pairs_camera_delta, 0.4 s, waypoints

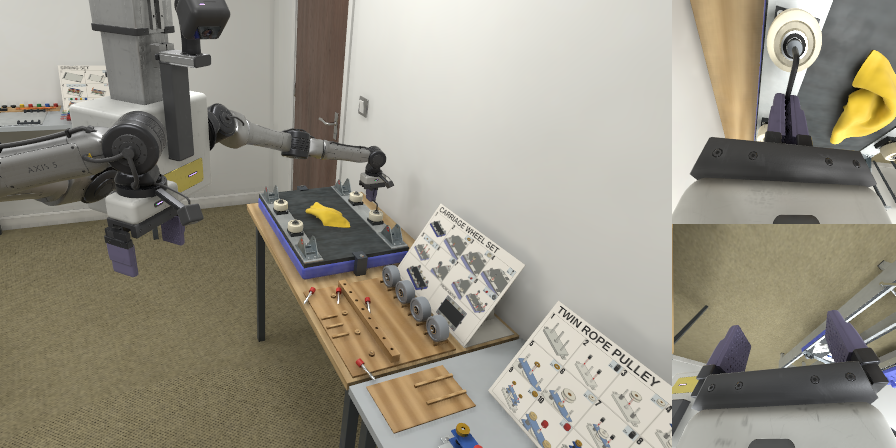R -288 40 725, -7 88 46, -38 40 -83, 94. L 144 -110 1919, -7 88 46, -90 14 -40, 4. Base. Camera 932, 7 -88 -46

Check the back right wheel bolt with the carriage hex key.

R: position x=+0 y=+0 z=+0 | L: position x=+7 y=+1 z=+3 rotation rx=-0.5 ry=+6.5 rz=+3.4 grip=-4 | base forward=+0 left=+0 turn_left=+0.0
